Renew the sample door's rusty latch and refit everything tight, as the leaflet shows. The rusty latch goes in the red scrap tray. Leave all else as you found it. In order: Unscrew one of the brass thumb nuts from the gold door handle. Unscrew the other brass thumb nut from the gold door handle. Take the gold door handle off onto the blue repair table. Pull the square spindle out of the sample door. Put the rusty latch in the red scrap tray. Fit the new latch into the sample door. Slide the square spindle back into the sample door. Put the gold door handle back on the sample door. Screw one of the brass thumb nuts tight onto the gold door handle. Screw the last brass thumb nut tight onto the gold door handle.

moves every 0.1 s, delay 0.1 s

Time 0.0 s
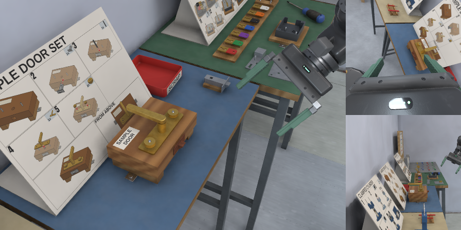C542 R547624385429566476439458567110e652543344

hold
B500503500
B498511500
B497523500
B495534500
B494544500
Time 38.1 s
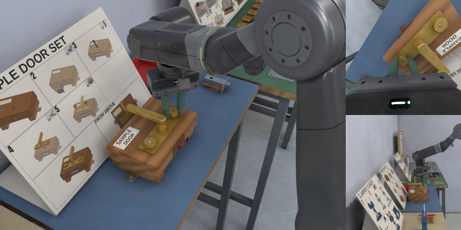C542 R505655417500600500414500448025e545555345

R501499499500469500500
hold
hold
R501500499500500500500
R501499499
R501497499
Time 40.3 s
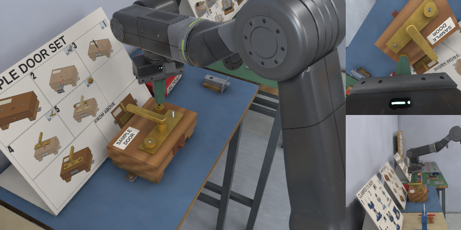C542 R497650423500600500408500462000e541558348

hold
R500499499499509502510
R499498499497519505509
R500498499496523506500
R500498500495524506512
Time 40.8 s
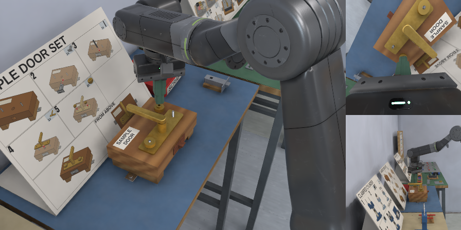C542 R496650423494600498402494483010e542558349

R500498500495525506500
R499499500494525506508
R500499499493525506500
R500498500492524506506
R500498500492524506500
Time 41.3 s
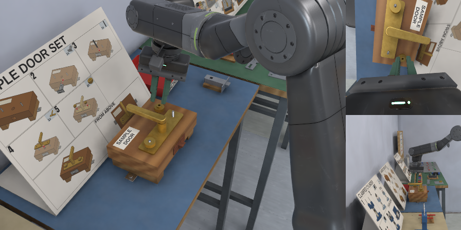C542 R496650423482598492405485526020e545557351

R500499500491524507504
R500499499490523507500
R500498500489522507504
R499498500488522507500
R500499500487521508503
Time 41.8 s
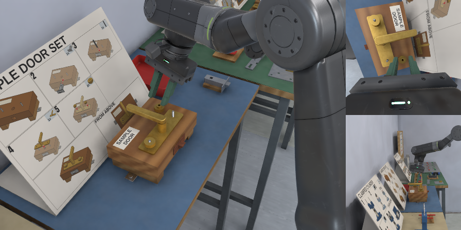C542 R495649424466593485427483566028e549557353

R500500499485520509500
R501500500484518510500
R501500500484515512500
R502500500484513515500
R503501500485508519500
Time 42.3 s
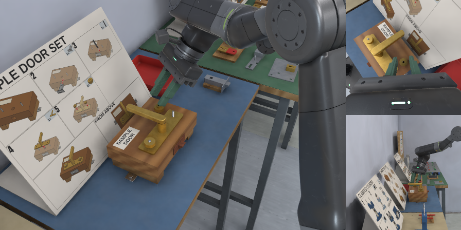C542 R495650424443579475455496589031e553559360

R504501501487503522503
R504501501490501521500
R504500501492500519500
R503500500495500512500
hold
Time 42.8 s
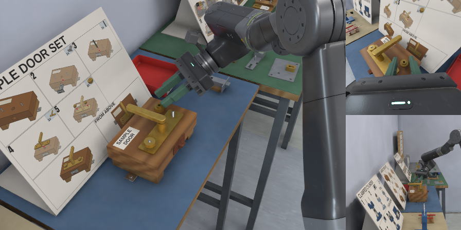C542 R497650425419548466461500592034e559566371

hold
hold
R500499499
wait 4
R499500499
hold
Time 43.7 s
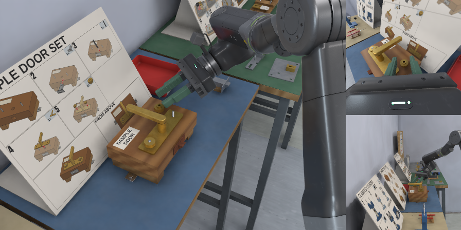C542 R497650425419547465461500592034e559566371

hold
hold
R499504498
R497509497501499500497
R496511497
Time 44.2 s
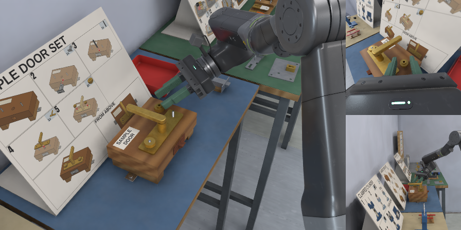C542 R496653424419547465460500592034e558566372

R497510498
R499506499
hold
hold
R500499499500500500469
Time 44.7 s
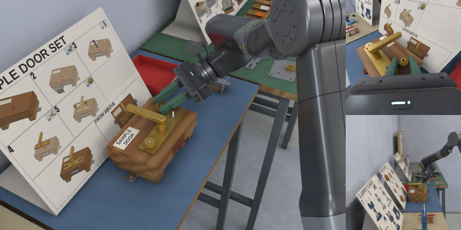C542 R495656424419547465460499592031e557568373

hold
hold
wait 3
R500494499504500491500
R499489499508499483500
R498490498510498478500
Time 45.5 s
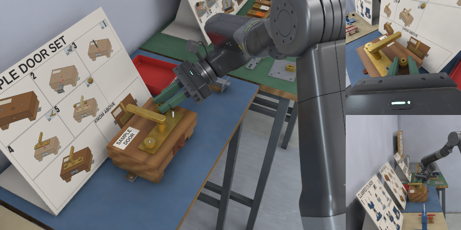C542 R495654424423555467460499592025e556564368

R498495499511497477500
R498498500512496477500
R498498501513496477500
R499499501513496477500
R500499500513496477500
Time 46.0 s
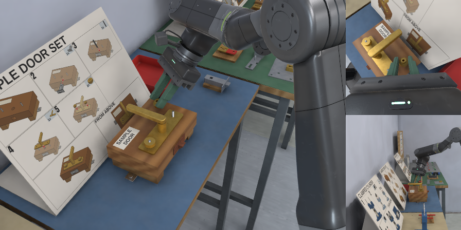C542 R494652424455587478453498588025e548560357

R500501500513496477500
R500501501514496477500
R500502501514496477500
R500503501514496478500
R500504500514496478500
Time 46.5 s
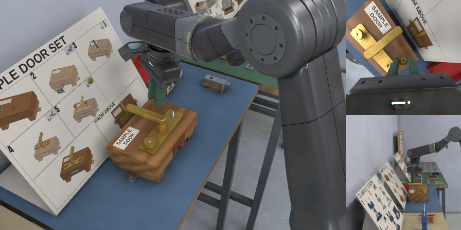C542 R494653425496600500446498584025e539560350

R501503500515496478500
R501502501514496478500
R501502501513496479500
R500504500510498485500
R501505499506499491500
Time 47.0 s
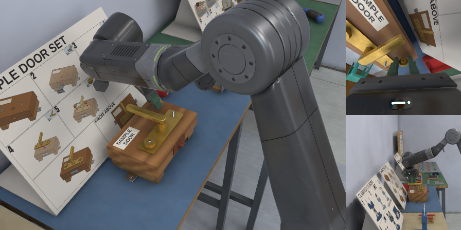C542 R493655426533591525440499580025e528563347

hold
R501501500501500499500
hold
hold
hold
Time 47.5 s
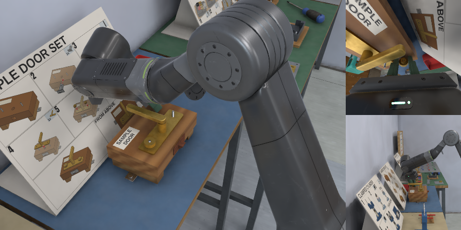C542 R493656426537588529439500579025e526564347

hold
R502499500
R503499500
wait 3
R501499500500500500510
hold
hold
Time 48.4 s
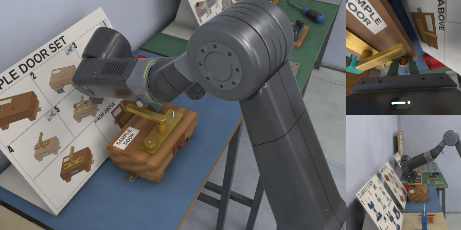C542 R494656426538588529439500579025e527564347

R502499499
hold
hold
hold
hold
R501496498494500508500
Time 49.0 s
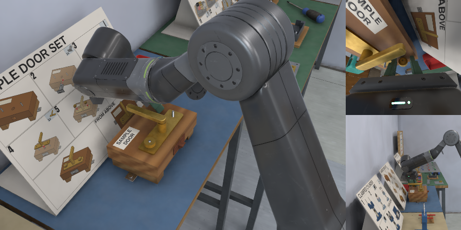C542 R494656426537588529439500579035e527564347

R501493497487500517500
R502493498484500521500
R502497499484500522500
R501498500483500522500
R501497500483500522500
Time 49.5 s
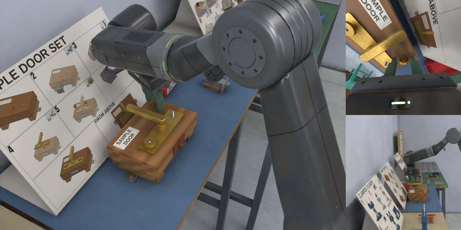C542 R494654425508600506439500580035e537561351

R501497500483500522500
R501498499484500523500
R501500499483500523500
R501500499483500522500
R501500500483500522500
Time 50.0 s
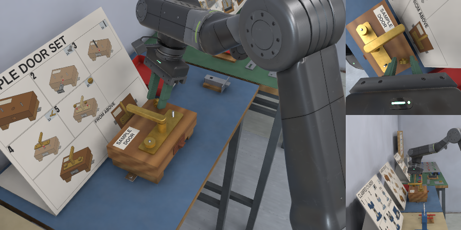C542 R494654426468591475439500579035e545563362

R501500499483500522500
R502501499483500522500
R502501500483500522500
R502502500485500521500
R501503500487500517500
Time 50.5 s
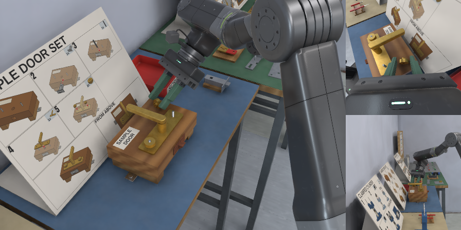C542 R494654426436560452439500579035e552572376

R501502499492500510500
hold
hold
hold
hold
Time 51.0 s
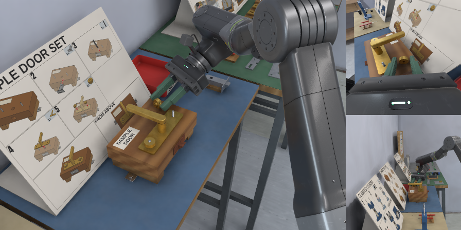C542 R495655426430547447439500580035e553575380

hold
R499499499
R498500498
R499500498
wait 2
R502499501500500500496
R502499501500500501465
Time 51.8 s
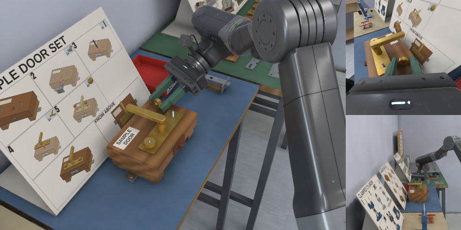C542 R494655426430547447439500579035e553575380

R502499501
R501499500500500500500
hold
hold
hold
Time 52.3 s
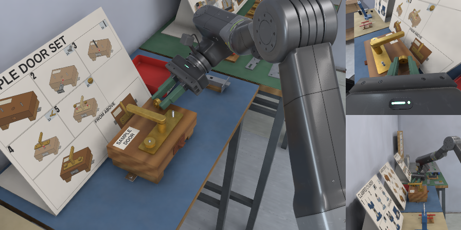C542 R495655426430547446439500579024e553575381

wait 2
R500497499506500493500
R500495499512500485500
R500495498515500480500
R500497499515500479500
R499499499516500479500
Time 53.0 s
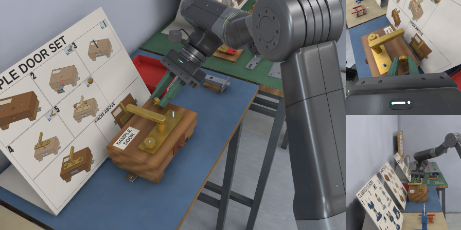C542 R495654426445572458439500579024e549568370

R499499499516500479500
R500499499516500479500
R501500500516500479500
R500500500516500479500
R500500499516500479500
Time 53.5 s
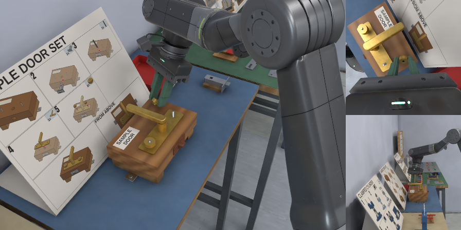C542 R494654427482597486439500579024e543562358

R500500499516500479500
R501501499516500479500
R501501500516500479500
R501501500516500479500
R501501499515500480500
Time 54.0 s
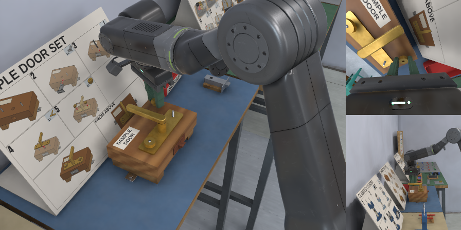C542 R494654427516598512439500579024e534561350

R500501499515500481500
R500503499511500486500
R500504499507500491500
R502503500
R501501499501500499500
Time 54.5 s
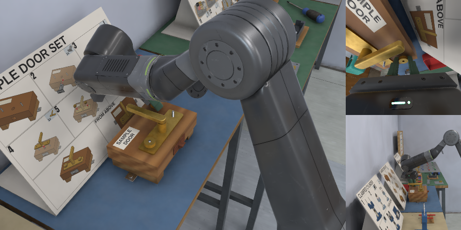C542 R494656427537588529439500579024e527564348

hold
hold
hold
R502499500
R503499500
R504499501
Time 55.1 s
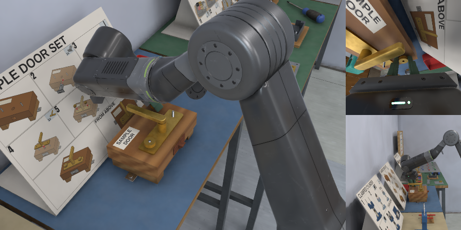C542 R494656427537588529439500579024e527564348

hold
hold
hold
R501499499500500500514
hold
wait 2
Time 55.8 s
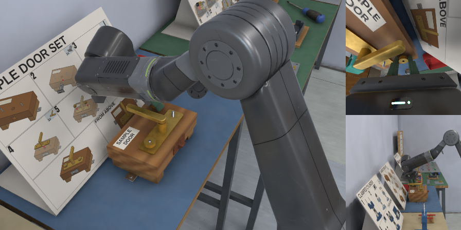C542 R495656427537588529439500579036e527564348

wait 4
R500499499
hold
hold
hold
R501490499502504501500
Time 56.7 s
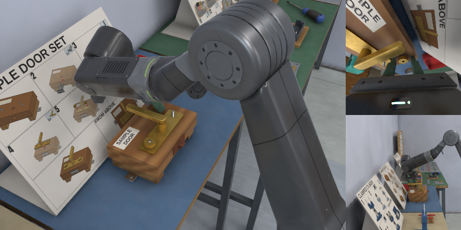C542 R494656427537588529439500579038e527564348

R501481499503508503500
R501470499505512504500
R501466497506515505500
R500471485504519510500
R500481471501522515500
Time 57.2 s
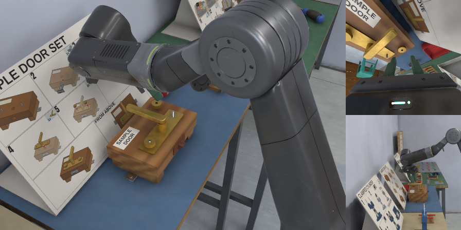C542 R494643424535590527461488591038e532560344

R499491461498523518500
R498498456496524519500
R498500454494524519500
R498501454492524518500
R498504459492525516500
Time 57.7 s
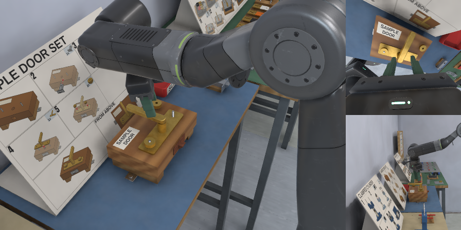C542 R493641402511599509508490599038e545551332

R498509466493525512500
R499512479495521507500
R500513491498516503500
R501509498499509501500
hold
